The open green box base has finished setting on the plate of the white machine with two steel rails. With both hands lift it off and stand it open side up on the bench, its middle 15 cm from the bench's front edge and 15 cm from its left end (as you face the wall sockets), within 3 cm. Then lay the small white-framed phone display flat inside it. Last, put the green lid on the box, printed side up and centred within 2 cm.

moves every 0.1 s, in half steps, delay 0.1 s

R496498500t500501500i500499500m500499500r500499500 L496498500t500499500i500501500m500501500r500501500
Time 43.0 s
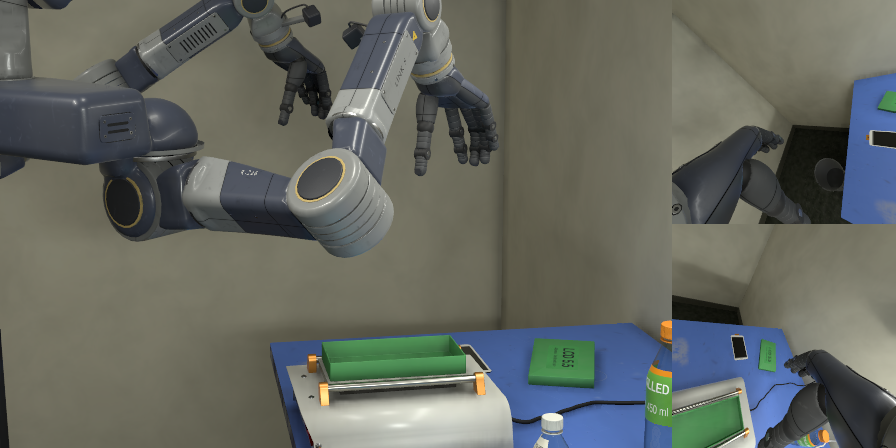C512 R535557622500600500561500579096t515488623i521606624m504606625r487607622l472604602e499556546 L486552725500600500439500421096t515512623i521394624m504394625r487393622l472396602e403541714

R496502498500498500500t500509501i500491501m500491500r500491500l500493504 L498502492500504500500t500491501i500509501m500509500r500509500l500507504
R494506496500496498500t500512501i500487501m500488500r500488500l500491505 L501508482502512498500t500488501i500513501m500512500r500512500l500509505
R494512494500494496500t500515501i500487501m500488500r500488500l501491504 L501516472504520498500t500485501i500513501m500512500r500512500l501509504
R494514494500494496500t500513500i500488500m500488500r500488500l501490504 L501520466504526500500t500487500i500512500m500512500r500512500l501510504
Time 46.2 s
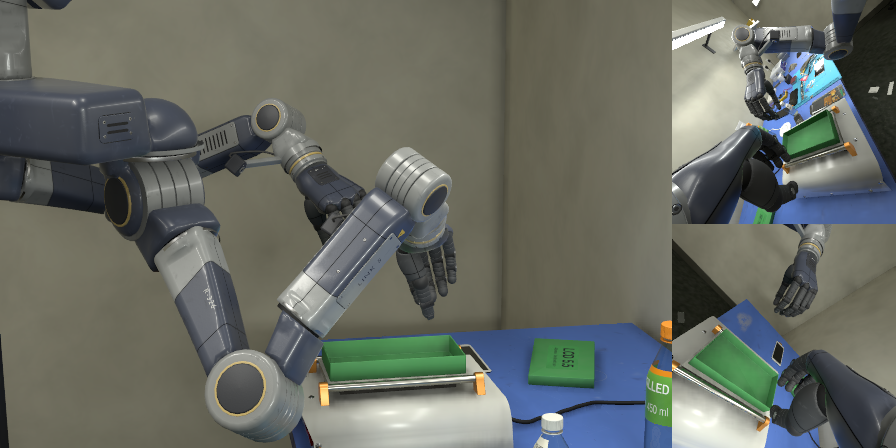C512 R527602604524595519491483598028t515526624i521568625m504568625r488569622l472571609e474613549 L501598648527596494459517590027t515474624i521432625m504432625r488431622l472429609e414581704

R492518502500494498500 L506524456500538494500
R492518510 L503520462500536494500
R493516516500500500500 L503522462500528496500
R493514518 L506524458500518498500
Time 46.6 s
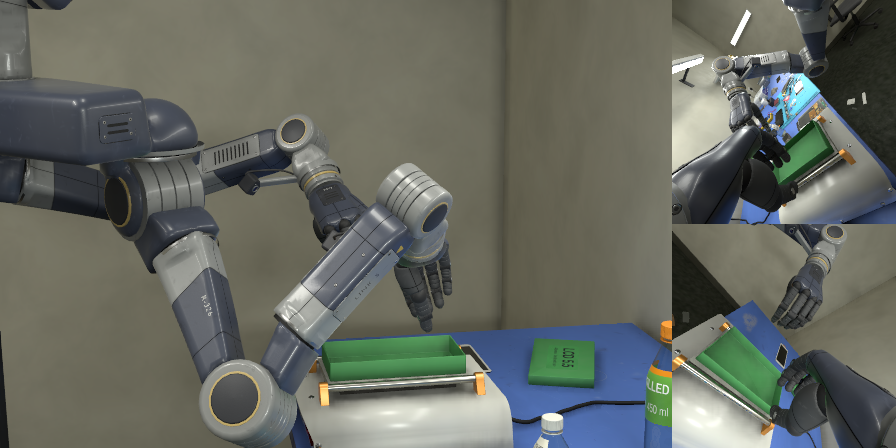C512 R526606606524595520488483598028t515526624i521568625m504568625r488569622l472571609e472616551 L503603639528595487484518597027t515474624i521432625m504432625r488431622l472429609e420582695

R495510516 L504524456500510498500
R495506514 L502522458
R496504510 L501516470
L499506486
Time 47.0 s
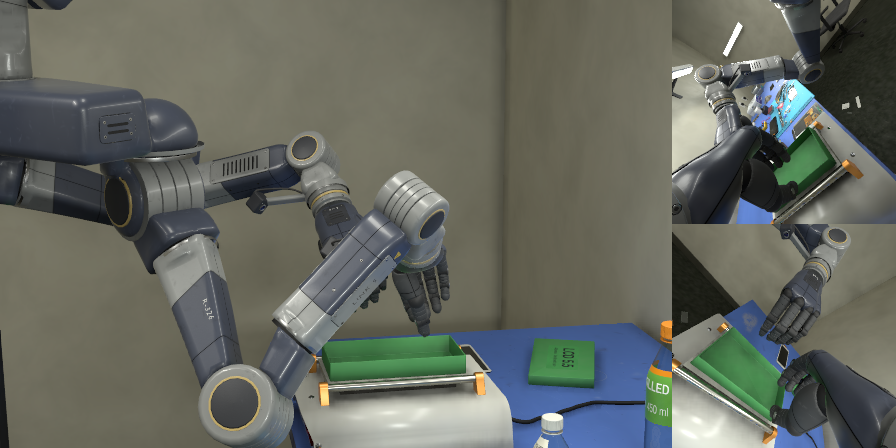C512 R526608609524595520489483598028t515526624i521568625m504568625r488569622l472571609e472617553 L504608630528595486489518598027t515474624i521432625m504432625r488431622l472429609e422584690

L498500496
hold
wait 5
R496498500 L494498500
R494498500
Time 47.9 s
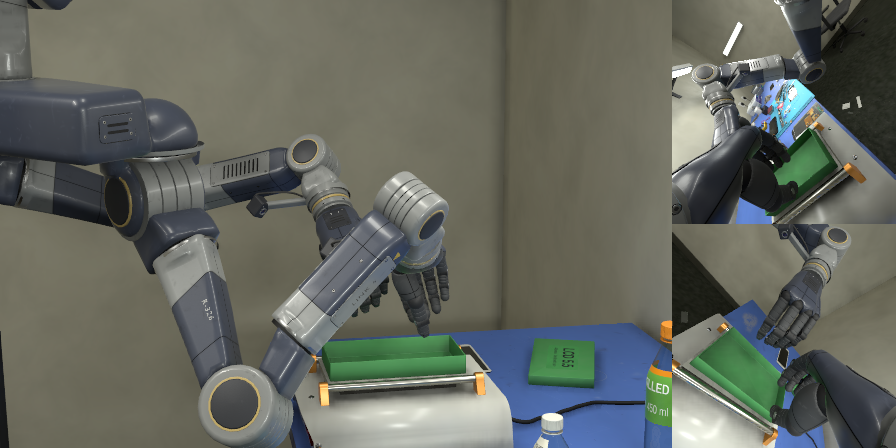C512 R526608609524595520489483598028t515526624i521568625m504568625r488569622l472571609e472617553 L504608630528595486489518598027t515474624i521432625m504432625r488431622l472429609e422584690

hold
L496498500
hold
hold
R498508500 L498510498
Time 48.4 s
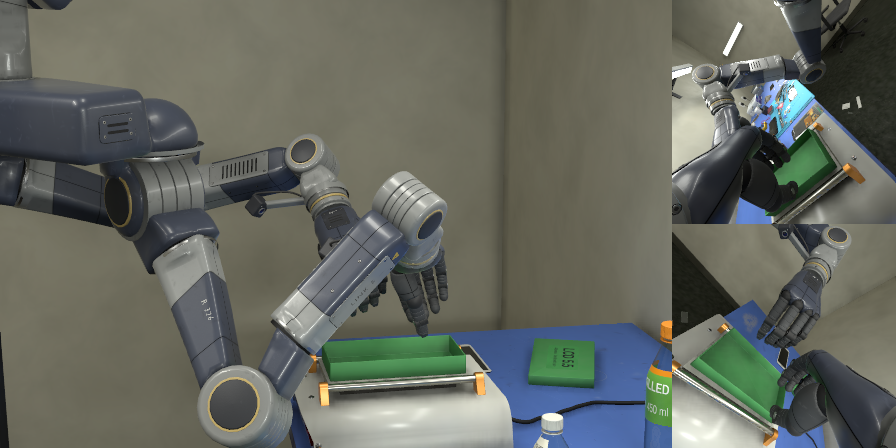C512 R526608609524595520489483598028t515526624i521568625m504568625r488569622l472571609e471617553 L504608630528595486489518598027t515474624i521432625m504432625r488431622l472429609e422584690

R498526500500498500500 L498528498502498500500
R500542500e481530531 L496542498e494516500
R500550500e476538543 L496552498500498500500e492520500
R498548500500498500500e476534543 L498548500
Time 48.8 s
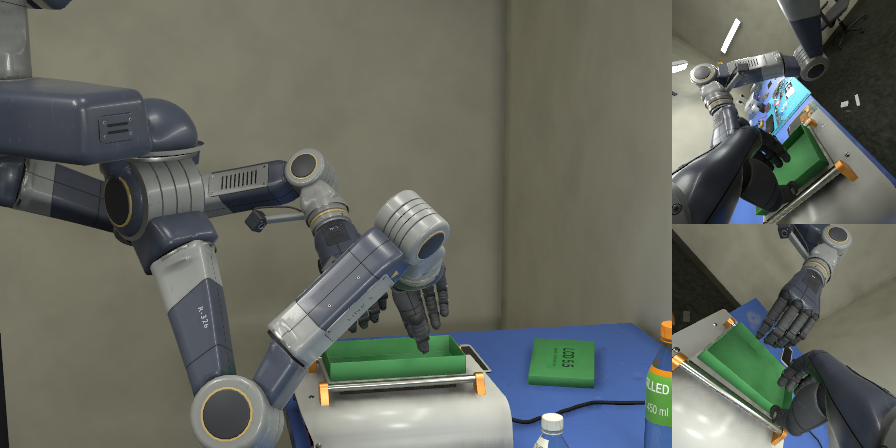C512 R526617609523595520488482598028t515526624i521568625m504568625r488569622l472571609e467623559 L504617629528595487487517598027t515474624i521432625m504432625r488431622l472429609e420588690

R496538498e481524533 L496540500
R496522500 L496522498
L496508498
hold
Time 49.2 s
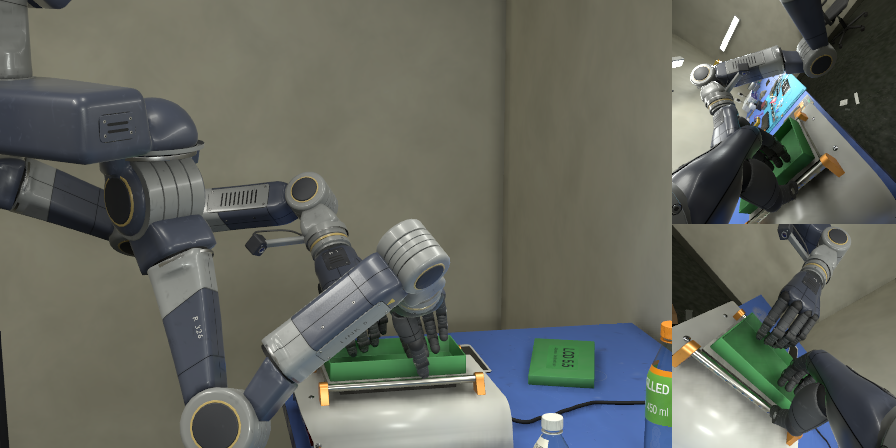C512 R526623609523595520487482598028t515526624i521568625m504568625r488569622l472571609e464627563 L504623629528595487487517598027t515474624i521432625m504432625r488431622l472429609e419591690

R498498498 L498498500
Rt500501500r500499500l500499500 Lt500499500i500501500r500501500l500501500
R498498500t500505500i500496500m500496500r500495500l500495500 Lt500495500i500505500m500504500r500505500l500505500
Rr500495500l500495500 Li500505500r500505500
Rt500504500i500496500m500496500r500495500l500495500 Lt500496500i500505500m500504500r500505500l500505500
Rt500504500i500496500m500496500r500495500l500495500 Lt500496500i500505500m500504500r500505500l500505500
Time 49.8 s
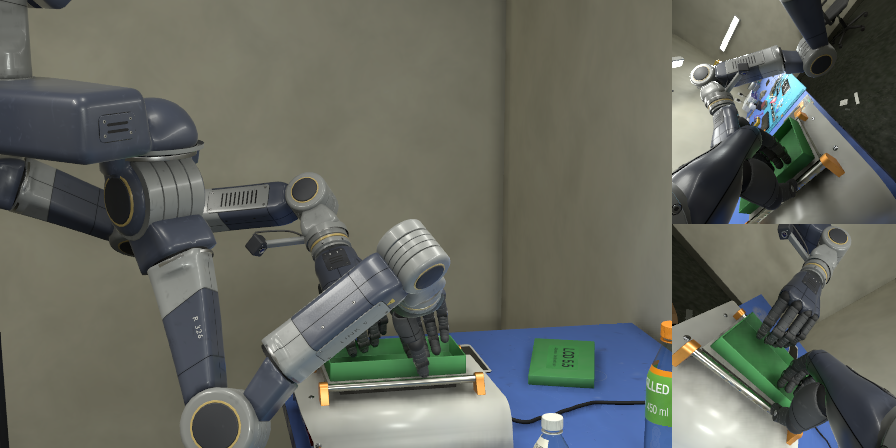C512 R526623609523595520487482598020t515530624i521564625m504565625r488564622l472566609e465627563 L504623629528595487487517598019t515470624i521436625m504435625r488436622l472434609e419591690

Rt500504500i500496500m500496500r500495500l500495500 Li500505500m500504500r500505500l500505500
Rt500504500i500496500m500496500r500495500l500495500 Lt500496500i500506500m500504500r500505500l500505500
Rt500504500i500496500m500495500r500495500l500495500 Lt500496500i500506500m500504500r500505500l500505500
Rt500504500i500496500m500495500r500495500l500495500 Lt500496500i500506500m500504500r500505500l500505500
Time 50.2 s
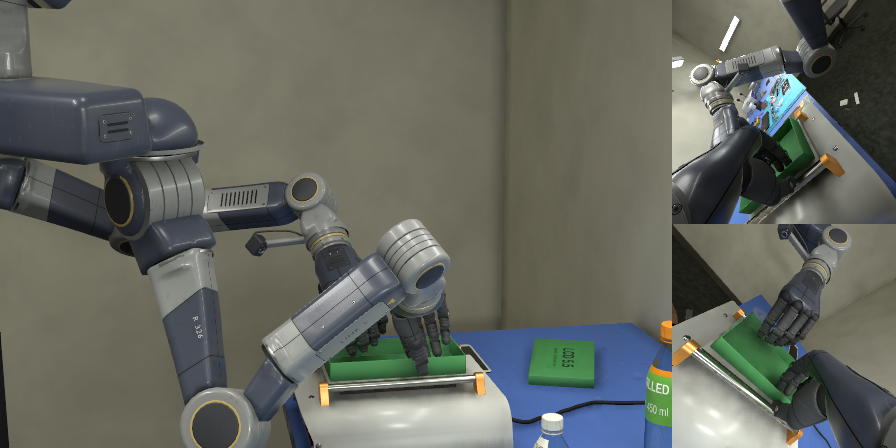C512 R526623609523595520487483598011t515534624i521560625m504560625r488558622l472560609e465626563 L504623629528595487487517598009t515466624i521443626m504440625r488442622l472440609e419591690

Rt500504500i500496500m500495500r500494500l500494500 Lt500496500i500506499m500505500r500505500l501506500
Rt500504500i500496500m500495500 Lt500496500m500505500r500505500
Rt500505500i500496500m500495500r500499499 Li500502500m500505500r500501500
Rt499500500i500495500l501499500 Lt500498499i500501500m500499500r500502499l500504500
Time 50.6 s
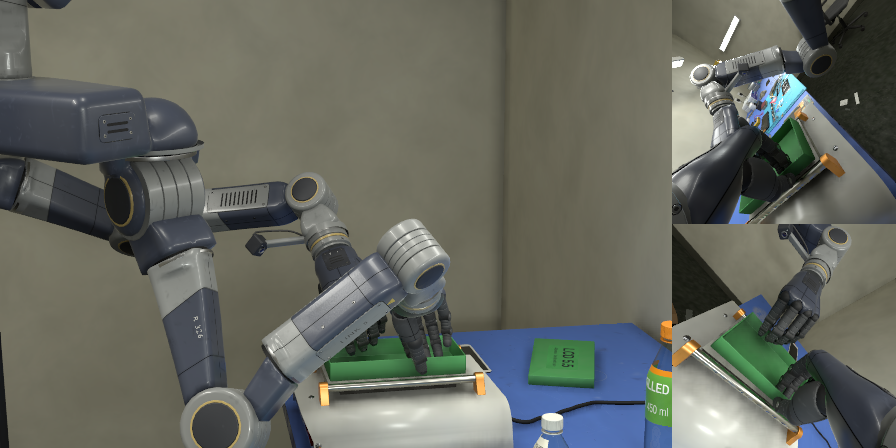C512 R526623609523595520487482598001t515538625i521555625m504554625r487553623l472553609e465626563 L504623629528595487487517598001t515463625i521448625m504446625r487447623l473446609e419591690

Rt500505498i500499499m500499499r500498499l501498500 Lt500492497i500504498m500500499r500503499
Rt501511496i500497498m500498498 Lt501486494i499508496m500502498r501503499
Rt502518493i499494497m500496497 Lt502483493i499509496m500503498r501504498
Rr501497499 Lt502484494m500503499r501505498
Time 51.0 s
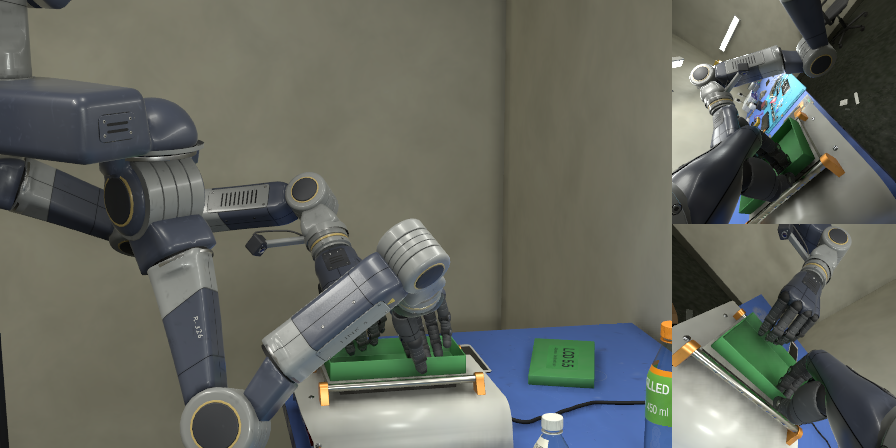C512 R526623609523595520487483598000t515539624i521552625m504553625r487554622l473552609e465626563 L504623629528595487487517598000t515461624i521449625m504447624r487447622l472450609e419591690

R498492500r501496498l500499500 L498492500r500504498
R498482500m501495498 L498482500
R496472502 L496470502
R496464506 L496464506
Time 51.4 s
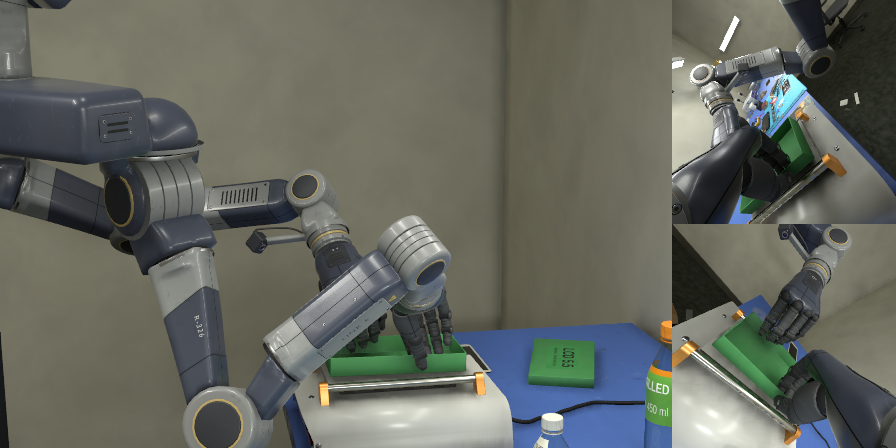C512 R526620609523595520487483598000t515540624i520552625m504553625r487554622l473551609e467625562 L504620629528595487487517598000t515461624i521449625m504447624r487447622l472450609e420589690

R496464512 L496466512
R495470518 L495472518
R495480516 L495480516
hold
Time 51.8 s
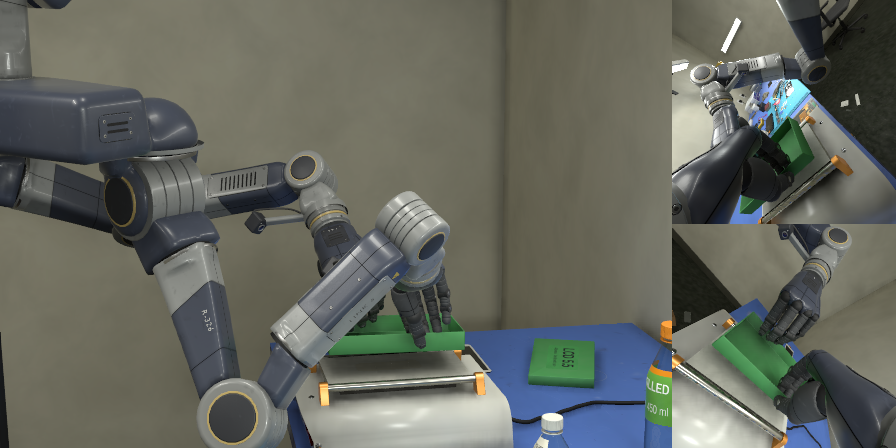C512 R526614612523595520487483598000t515540624i520552625m504553625r487554622l473550609e471623561 L504614632528595487487517598000t515461624i521449625m504447624r487447622l472450609e420587692

hold
hold
hold
R497498518500494500500 L494498512500492500500
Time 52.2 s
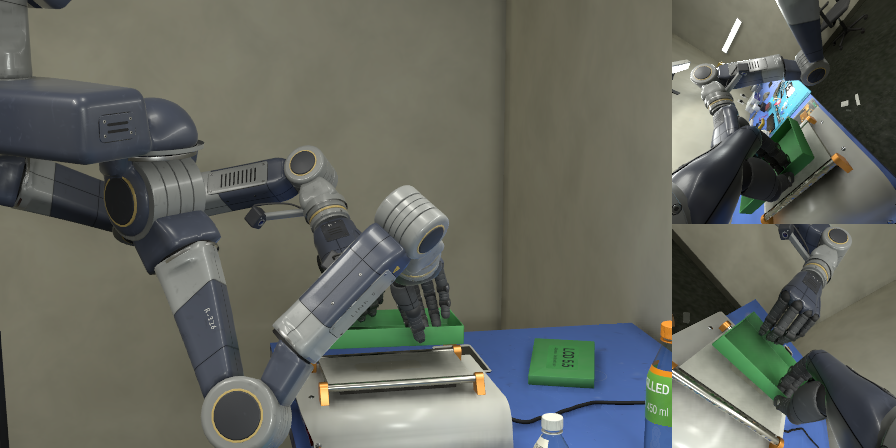C512 R526613613523595520487483598000t515540624i520552625m504553625r487554622l473550609e471623561 L504613633528595487487517598000t515461624i521449625m504447624r487447622l472450609e420587692

R498498540500486500500 L489498526500484500500
R500498556500480498500 L485500537500478500500
R499498566502476498500 L482500543500474500500
R499498576502470500500 L482498549500470498500e462512543
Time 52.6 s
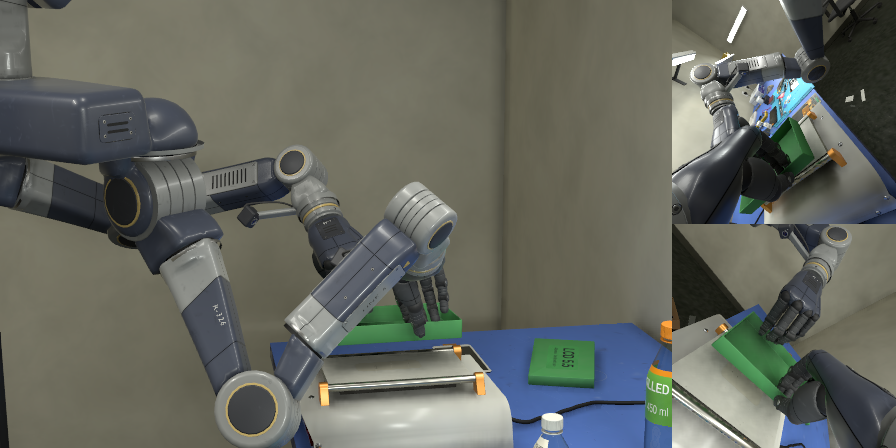C512 R526613622521595523475483595000t515540624i520552625m504553625r487554622l473550609e478620563 L502613639529595491475517595000t515461624i521449625m504447624r487447622l472450609e414590699

R499498582500468500500 L482498553500466500500
R499498586500468500500e557470528 L482498553500466500500
R499500588502466500500e557468534 L484500553500466500500
R497500586502466500500e554468544 L486500552500466500500
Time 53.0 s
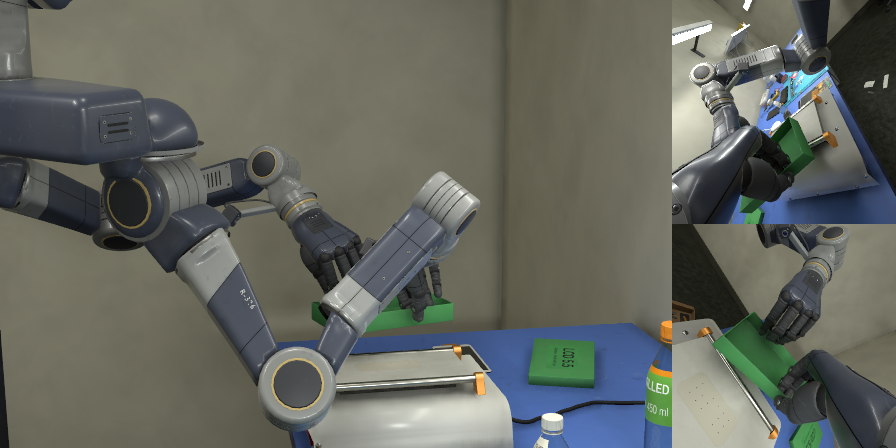C512 R526613641514595527452483586000t515540624i520552625m504553625r487554622l473550609e490614570 L499613651530595498452517586000t515461624i521449625m504447624r487447622l472450609e405593707

R495498586502466498500e552466552 L486498550500466500500
R495498586502468498500 L488498550500464498500
R495498584500468500500 L490500548500464498500
R493500580500466500500 L492502544500466500500
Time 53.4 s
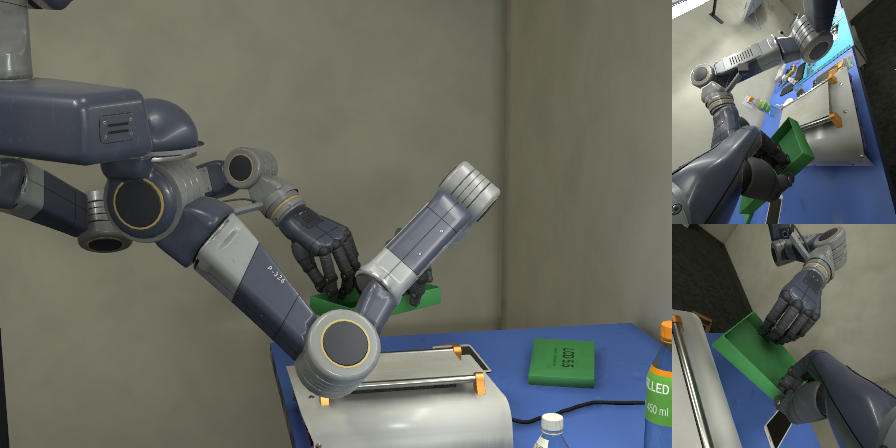C512 R526613660506595530431482570000t515540624i520552625m504553625r487554622l473550609e501606582 L496613663530595506431517570000t515461624i521449625m504447624r487447622l472450609e398595712

R493502578502466500500m500494497r500497499 L494502542500466500500
R491506574502466498500 L497504538500466500500
R491510570500468498500 L497510534500466500500e490504504
R491522566500472500500 L497524536502470500500e488508502
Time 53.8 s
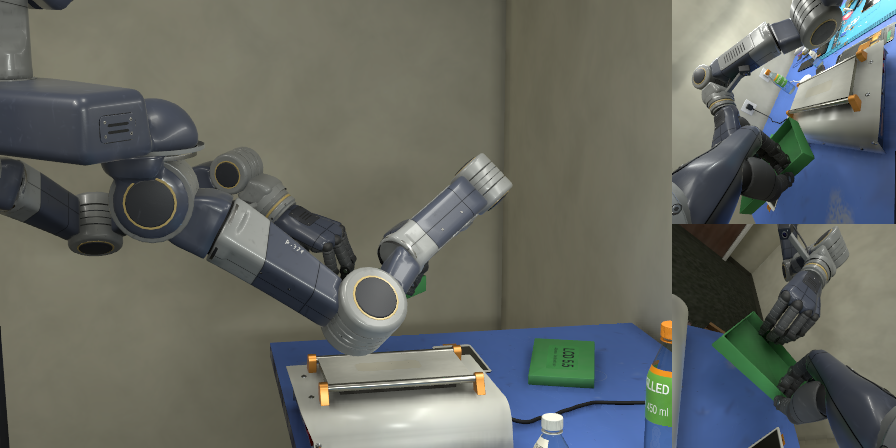C512 R525615678498595531415483549000t515540624i520552625m504553625r487554622l473550609e508597599 L496615672527595513415517550000t515461624i521449625m504447624r487447622l472450609e395596713

R490538560502478500500 L497540538502476500500e482520497
R492562550502488498500 L497562538500486500500e474532495
R493580538 L495582534e468540493
R495586526 L493586526e470538489
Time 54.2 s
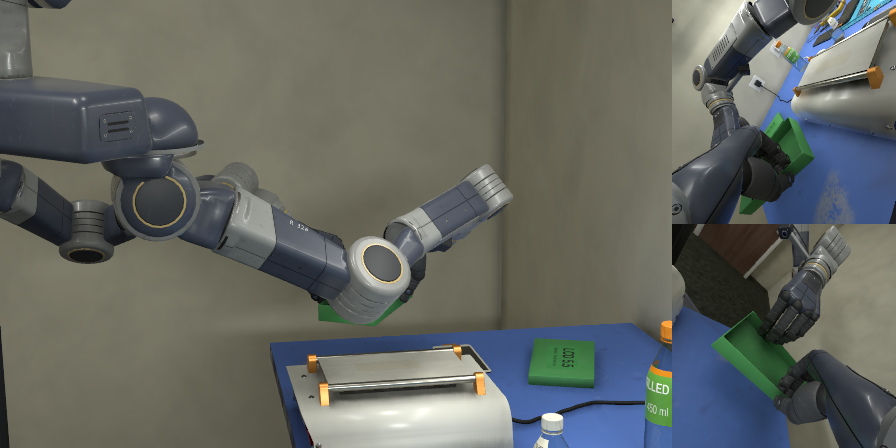C512 R524626690494595531409482536000t515540624i520552625m504553625r487554622l473550609e507595611 L496626681525595518409517537000t515461624i521449625m504447624r487447622l472450609e390602713

R495580516500502500500 L495578518
R496566508 L496566510
R496554502 L496554504t502486495m500503498r501505498
R498538500 L498538502
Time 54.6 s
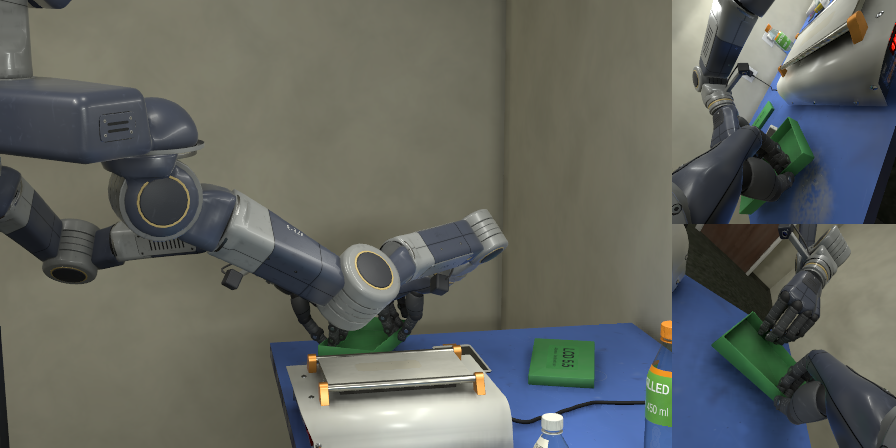C512 R523642694494595531409482537000t515540624i520552625m504553625r487554622l473550609e504599614 L495643685525595518409517537000t515461624i521449625m504447624r487447622l472450609e385609710

R498526498 L498526500
R498512498 L498512498
hold
hold
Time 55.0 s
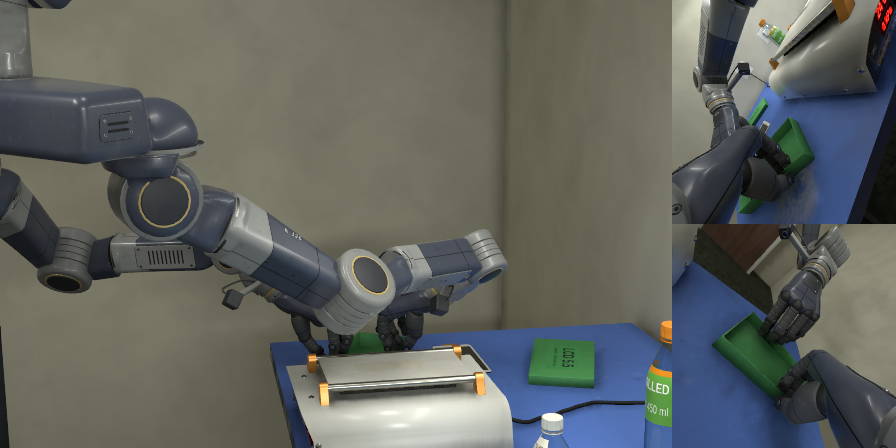C512 R523647694494595531409482537000t515540624i520552625m504553625r487554622l473550609e503600615 L495647685525595518409517537000t515461624i521449625m504447624r487447622l472450609e385610709

hold
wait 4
Re508488498
Re516480495
Re518474491
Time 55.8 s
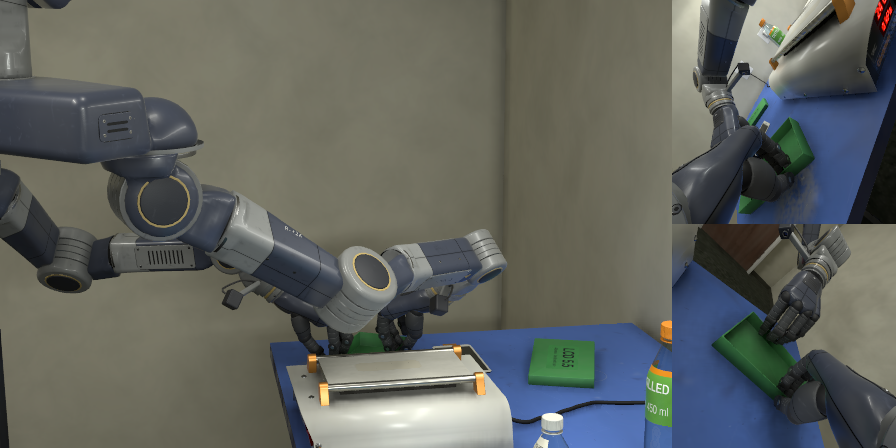C512 R523647694494595531409482537000t515540624i520552625m504553625r487554622l473550609e505598613 L495647685525595518409517537000t515461624i521449625m504447624r487447622l472450609e385610709

Re518472493
Re516472497
Re516470499
Re514470501
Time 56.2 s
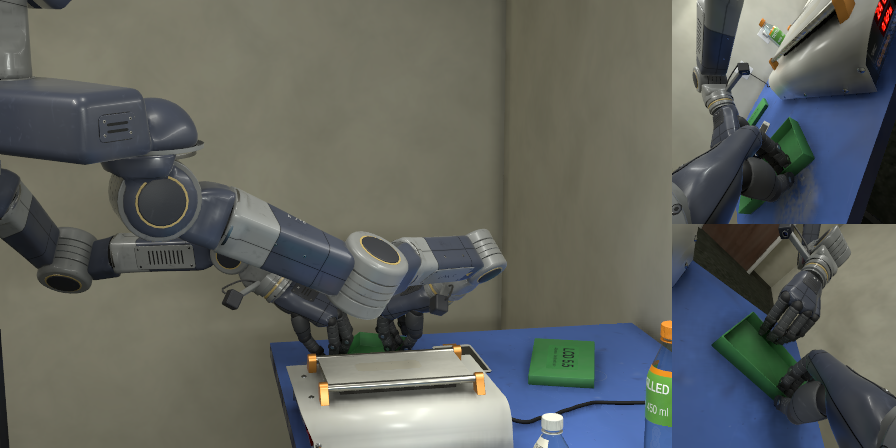C512 R523647694494595531409482537000t515540624i520552625m504553625r487554622l473550609e508591611 L495647685525595518409517537000t515461624i521449625m504447624r487447622l472450609e385610709

Re512470502
Re512468504
Re512468506
Re510468508
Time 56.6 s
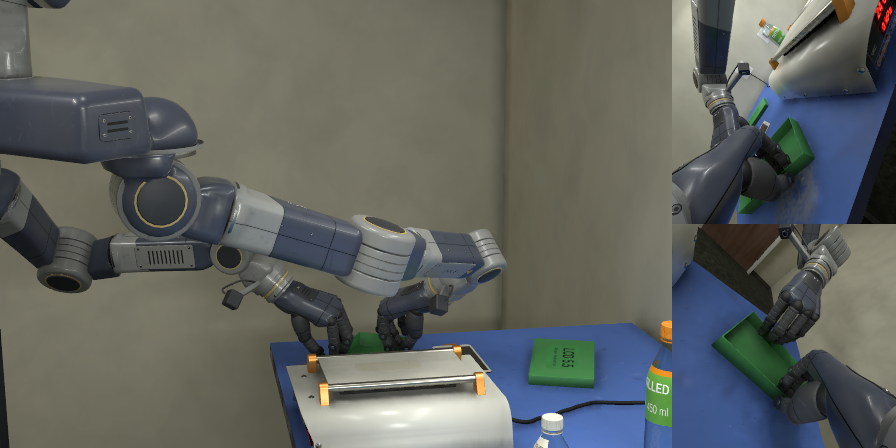C512 R523647694494595531409482537000t515540624i520552625m504553625r487554622l473550609e511584611 L495647685525595518409517537000t515461624i521449625m504447624r487447622l472450609e385610709

Re508468510
Re506472512
hold
hold
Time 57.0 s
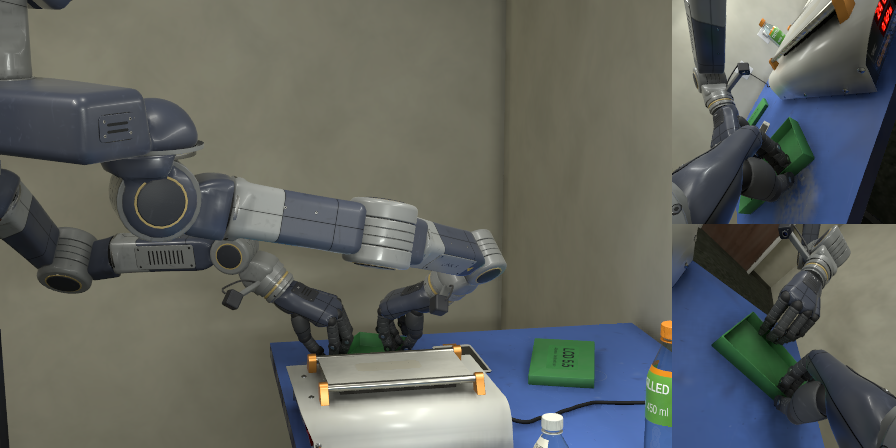C512 R523647694494595531409482537000t515540624i520552625m504553625r487554622l473550609e513579612 L495647685525595518409517537000t515461624i521449625m504447624r487447622l472450609e385610709

hold
Rt503523490i500491496m501491495r501495498 Lt503477490i499513494m501505497r501506497
R496500500t504529486i500488494m501490494r501494498e496520504 L498500500t504472487i498516492m501506497r502507497
Ri499487494m501489494e492532500 Lt504471487
Ri498488495e490536502 Li496516492
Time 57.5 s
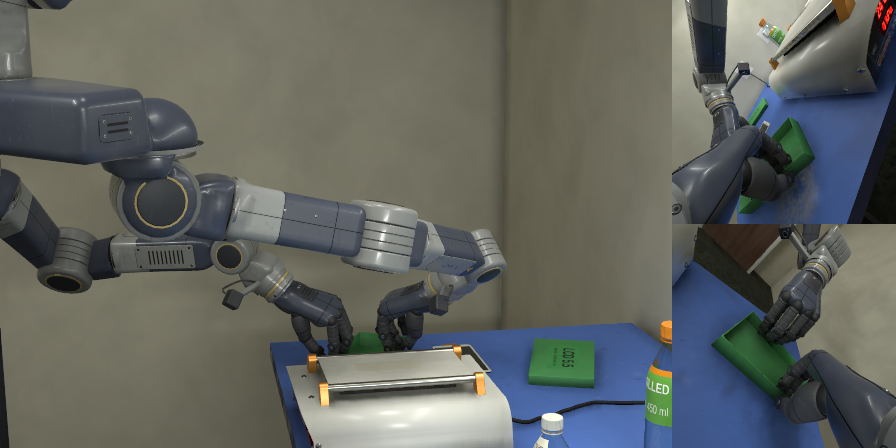C512 R523647694494595531409482537000t515541624i521551624m505552625r487554622l473550609e512582611 L495647685525595518409517537000t515460624i523450625m504448624r488447622l472450609e385610709

Rt504529486e490534504 L498500498
Rm499489494r502494497e488534506 Lt504472486m500506497
Re486534507
Re486532509
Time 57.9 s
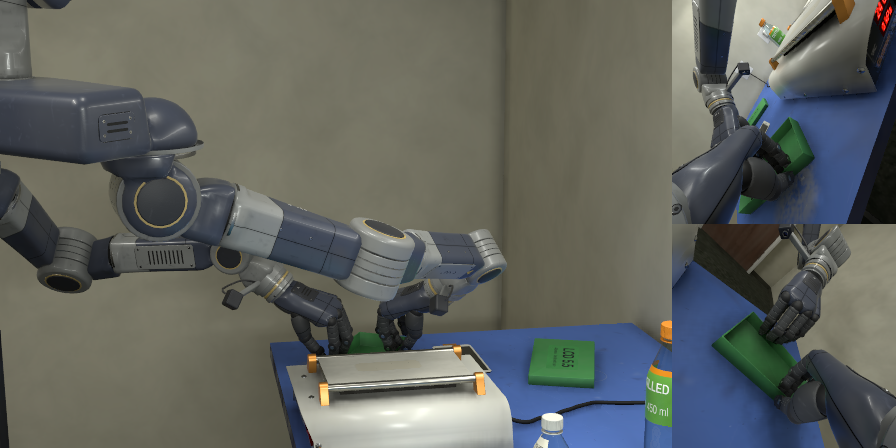C512 R523647694494595531409482537000t515541624i519552625m503552625r488554622l473550609e509589611 L495647685525595518409517537000t515460624i521449625m504448624r488447622l472450609e385610709

Re486530511
Re485528513
Ri501487494m502490495r500495498e481528515
Re483526517
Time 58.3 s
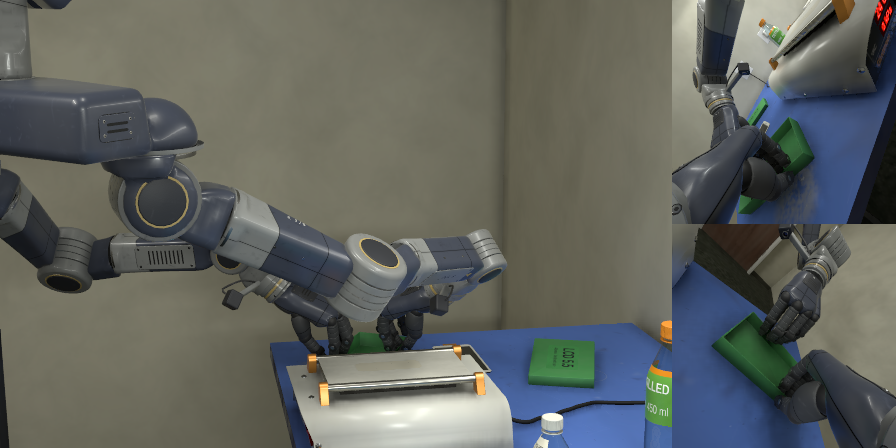C512 R523647694494595531409482537000t514541624i520551625m503552625r488554622l473550609e506596612 L495647685525595518409517537000t515460624i521449625m504448624r488447622l472450609e385610709

Re481524519
Ri498489495m501490494e481522519
Re481520521
Rt503518492i499494497m501494496r501497499e483516519 Lt503483493i499510495m500504498r500504498
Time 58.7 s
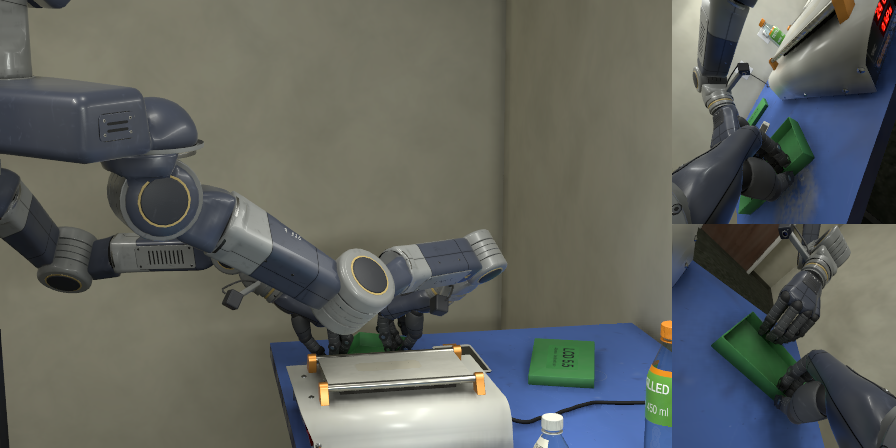C512 R523647694494595531409482537000t514541624i520551625m502552625r487554622l473550609e502601616 L495647685525595518409517537000t515460624i521449625m504448624r488447622l472450609e385610709

R498498500t501503499i501498499m501499499r500499500 L498498500t500497499i500502499m500501499r500501500
R498496500t501499500i501501500m501501500r500501500l500501500 Lt500501500i500499500m500499500r500499500l500499500
Rt500498500i501502500m500502500r500503500l500503500 L498496500t500502500i500498500m500497500r500497500l500497500
R498490500t500497500i501503500m500503500r500504500l500504500 L498492500t500503500i500497500m500496500r500496500l500496500
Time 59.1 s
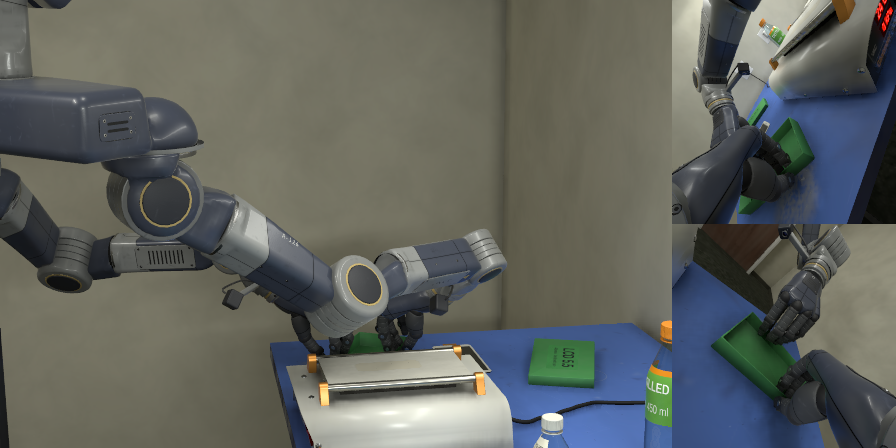C512 R523647694494595531409482537001t515538624i522553625m503554625r487555622l473552609e501602617 L495647685525595518409517537001t515462624i522447625m504446624r488445622l473449609e385610709

R498474500t500494500i501506500m500507500r500507500l500509500 L496482500t500506500i500492500m500494500r500492500l500492500
R500460500500502500500t500490500i500511500m500511500r500510499l500513500 L494472500t500510500i500487500m500490501r500492499l500484500
R506456500498506500500m501509500 L490460502t500508500r500492499l500487500
R512460500498514500500i499507501l500508500 L482452505i499494500l500491500
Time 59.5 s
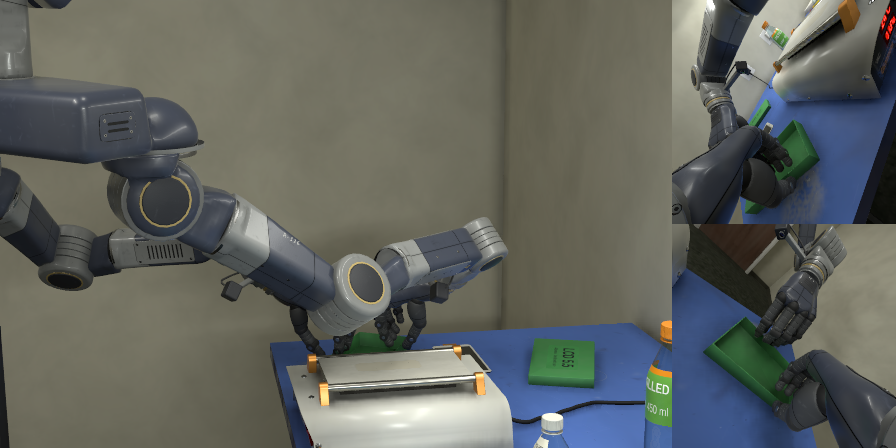C512 R524640694495595530410482539020t515529624i522563625m503565625r487565621l473564609e502601616 L494642685525595518409517537020t515471624i522436625m504436625r488436621l472434609e385608710

R510472500498524502500 L470448511498496502500m500498500e485484521
R504486502496534502500l500503500 L455450516496494502500m500499500
R502492502496538502500 L441456522494492504500
R504490500496538502500 L433458525494490504500
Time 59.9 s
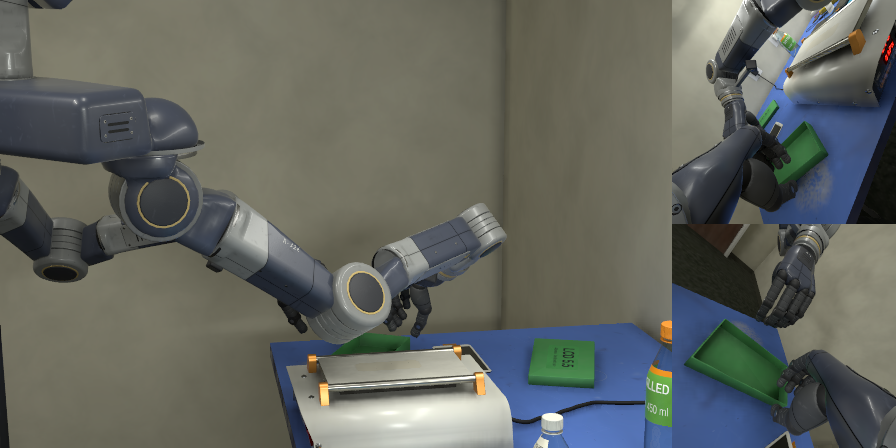C512 R527636694500596528422483560024t515527624i521566626m504566625r487567621l473569609e501605611 L485631689523596516407517532024t515473624i521434625m504434625r488434621l472431609e379607714

R506490500496538502500 L431460525494490504500
R506492502498538502500 L431462525494492504500e451496516
R508494502498538502500 L429462527494490506500
R510494502496536502500 L427464527494490506500
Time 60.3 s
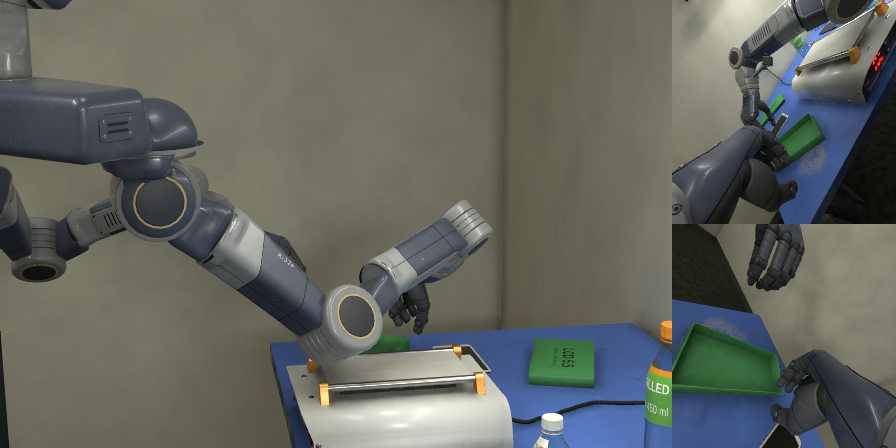C512 R529635695506597525443483580024t515527624i521566626m504566625r487567621l473569609e498610606 L470622695519597513404515525024t515473624i521434625m504434625r488434621l472431609e368607717

R510494502496536502500 L427468527494490504500
R510494502496538502500 L427472529492490504500
R510494502496538502500e494508490 L425472529492490506500
R510496502496538502500 L425474529492490506500
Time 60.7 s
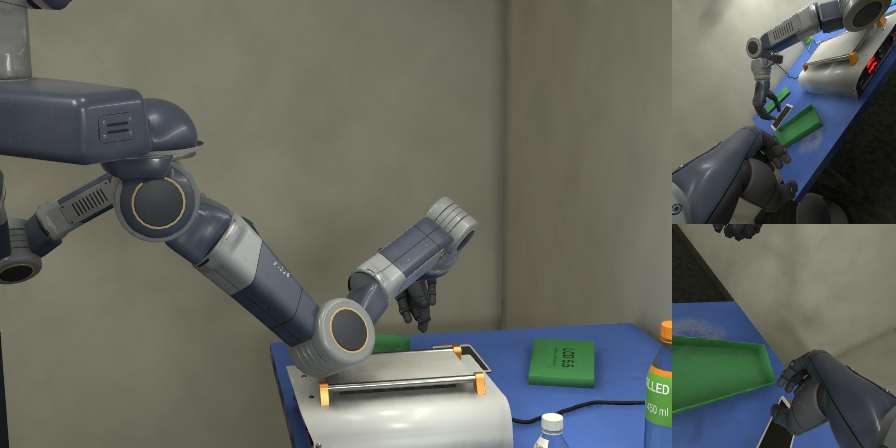C512 R532633695511598519468486594024t515527624i521566626m504566625r487567621l473569609e496613604 L454616701516598510402514516024t515473624i521434625m504434625r488434621l472431609e355608717

R512500500496538502500 L425478527492490504500e440498494
R510504500496538504500 L425482527494490504500
R508510500496538504500 L427484527494490504500
R510512500496538504500 L433484527492490504500
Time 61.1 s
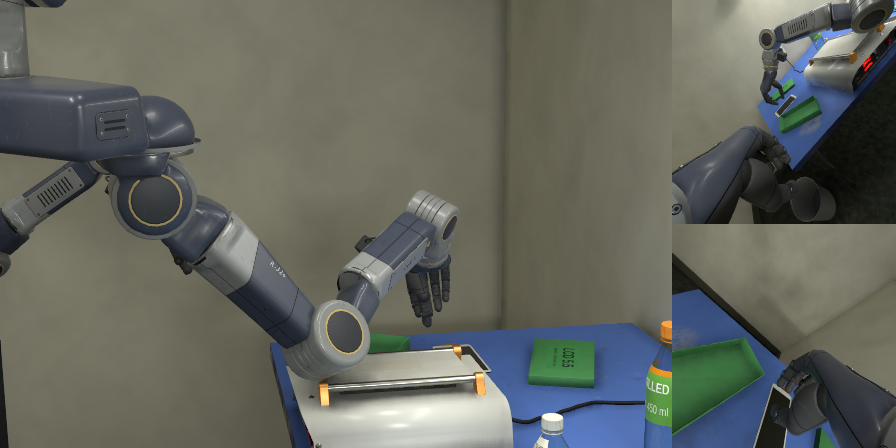C512 R534632696514598513492488599024t515527624i521566626m504566625r487567621l473569609e494614604 L436612708513599505401513508024t515473624i521434625m504434625r488434621l472431609e342609714

R506500498500496500500 L535506487504504500500
hold
hold
hold
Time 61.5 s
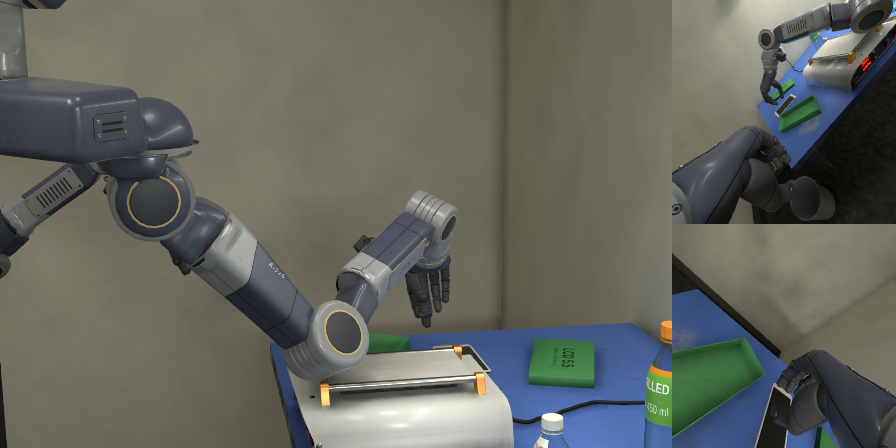C512 R534632696514598513491488599024t515527624i521566626m504566625r487567621l473569609e495614604 L440612706513599507401513510024t515473624i521434625m504434625r488434621l472431609e345609715

R502500498
R504498498 L506496498
R504486498e500484502 L504484498e500484500
R502468498e500466500 L502468498e498468498
R498452498e502456500 L498454496e500456500
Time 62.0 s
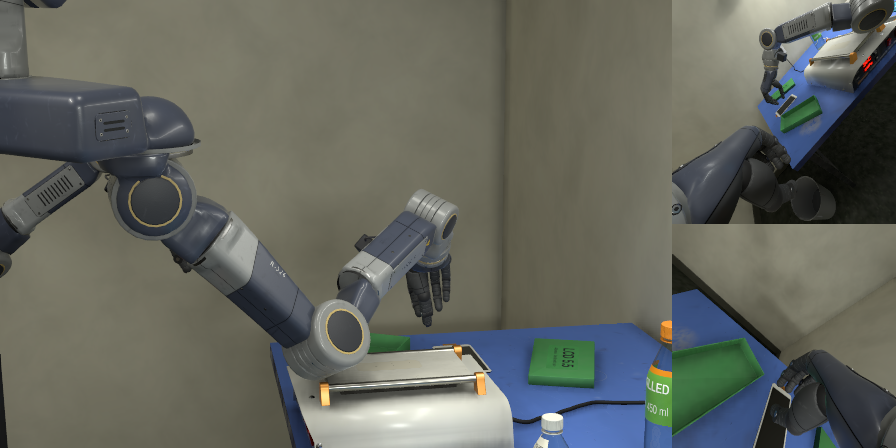C512 R535630696513598513491488599024t515527624i521566626m504566625r487567621l473569609e495610604 L441610707513599507401513510024t515473624i521434625m504434625r488434621l472431609e345605715

R494444496e504454502 L494446496e504452506
R496448498e504456504 L496450498e504456504
R500458500e502458504 L498460498e502460500
R500464500e500460502 L500464500e500462498
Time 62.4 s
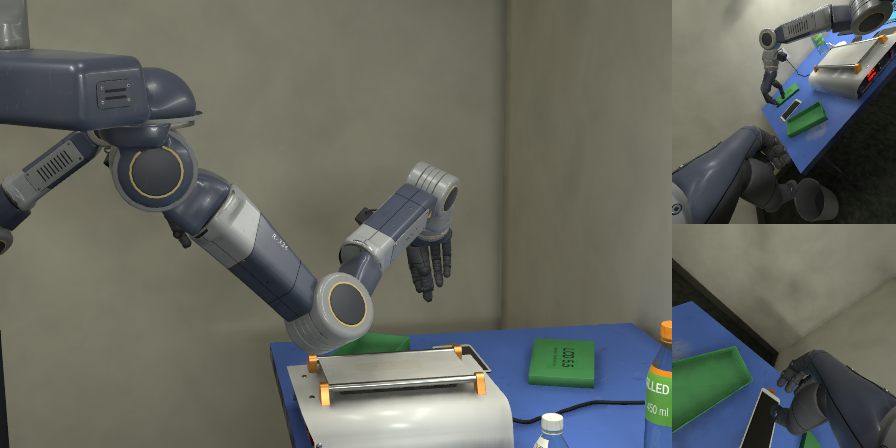C512 R535619696514598513490488599024t515527624i521566626m504566625r487567621l473569609e495601604 L441599706514599507401513510024t515473624i521434625m504434625r488434621l472431609e346595716

R498464498e498460500 L500464500e498464496
R498472498e496464500 L498474498e496470492
L498488498e496484494
hold
